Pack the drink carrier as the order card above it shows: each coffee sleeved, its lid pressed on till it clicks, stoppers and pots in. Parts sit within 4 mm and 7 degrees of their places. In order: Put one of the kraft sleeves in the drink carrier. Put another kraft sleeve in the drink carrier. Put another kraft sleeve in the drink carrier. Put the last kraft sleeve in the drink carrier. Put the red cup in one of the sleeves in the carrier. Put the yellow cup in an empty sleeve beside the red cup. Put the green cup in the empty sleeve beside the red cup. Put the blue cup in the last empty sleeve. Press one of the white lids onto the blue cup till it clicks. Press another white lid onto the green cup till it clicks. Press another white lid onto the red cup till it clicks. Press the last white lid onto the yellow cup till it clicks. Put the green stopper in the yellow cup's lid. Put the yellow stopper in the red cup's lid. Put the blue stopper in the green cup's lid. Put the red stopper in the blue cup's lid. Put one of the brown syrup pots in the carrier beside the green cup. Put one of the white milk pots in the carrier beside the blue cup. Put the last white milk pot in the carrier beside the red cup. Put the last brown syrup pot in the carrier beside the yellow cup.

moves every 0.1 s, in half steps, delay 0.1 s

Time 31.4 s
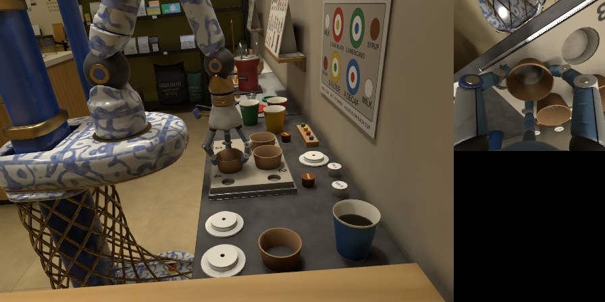C526 R494595443500600500585500553073t500457646i539522646m461523646e462457449

Rt500498500i502501500m499501500
Rt500498500i502501500m499501500
R500496500t500494500i505503500m496503500
R500480500t500492500i506504500m494504500
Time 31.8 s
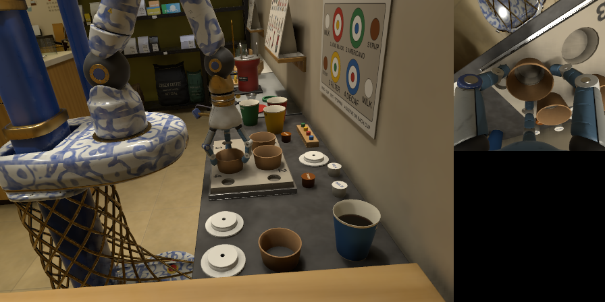C526 R494595443500600500585499552077t500454647i541523647m459524647e462457449

R501464498m495503500
R503462492
R506466483m499500500
R512474460499500502500e489494494
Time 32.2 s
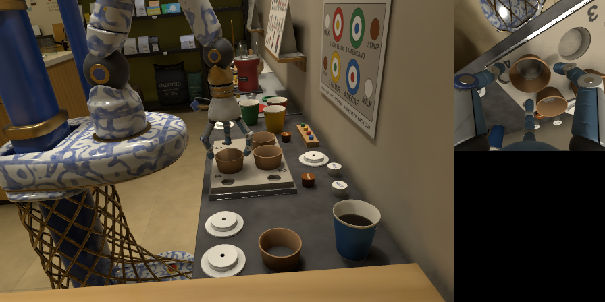C526 R494588442501600500585499553091t500447647i546527647m454527647e456454449

R519484435
R526496414
R529504400
R530510398
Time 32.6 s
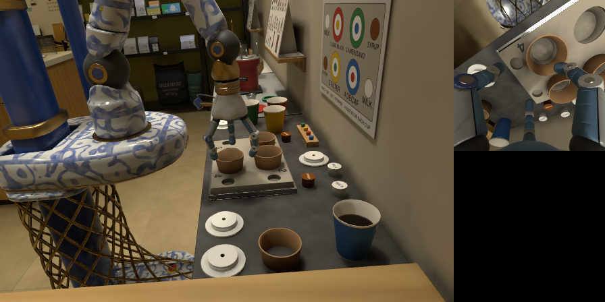C526 R499585429500600501585500553091t500446647i546527647m453527647e457454445

R530512398
R530512398
R530514398
R532516399
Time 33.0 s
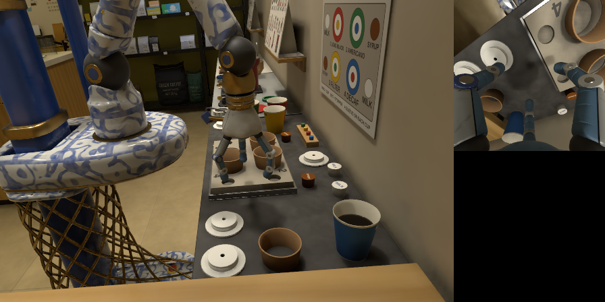C526 R506587406500600501585500553091t500446647i546527647m453527647e464460434

R532516399
R532516399
R531516401
R528518408
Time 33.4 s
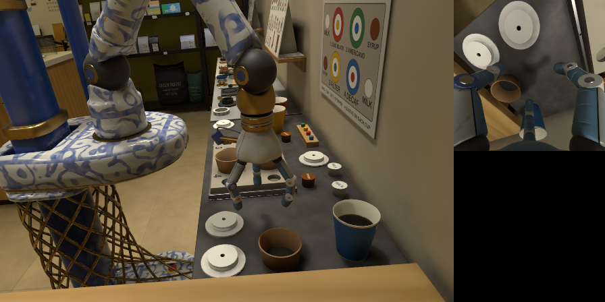C526 R513591383499600501585500553091t500446647i546527647m453527647e471469421

R524520419e523548459
R517520445
R511520470
R505512487
